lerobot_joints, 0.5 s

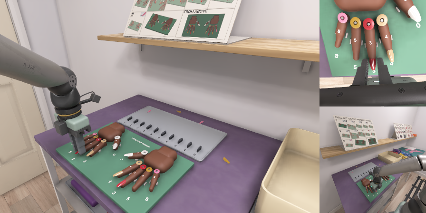R joints -50 -6 -24 129 -4 55 25, 338 133 38, 2 -1 -100, 6 -100 1, 17. Torso joints 299. Base. Camera 125 -398 414, 68 60 -42, 65 -76 -2
{"j1.pos": -50.1, "j2.pos": -5.8, "j3.pos": -24.1, "j4.pos": 129.2, "j5.pos": -3.8, "j6.pos": 55.2, "j7.pos": 24.9, "grip.pos": 16, "t1.pos": 299.0, "forward.pos": 0.0, "left.pos": 0.0, "turn_left.pos": 0.0}

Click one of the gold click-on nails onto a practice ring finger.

{"j1.pos": -45.8, "j2.pos": 2.0, "j3.pos": -27.6, "j4.pos": 116.5, "j5.pos": -0.5, "j6.pos": 58.2, "j7.pos": 15.7, "grip.pos": 32, "t1.pos": 299.0, "forward.pos": 0.0, "left.pos": 0.0, "turn_left.pos": 0.0}
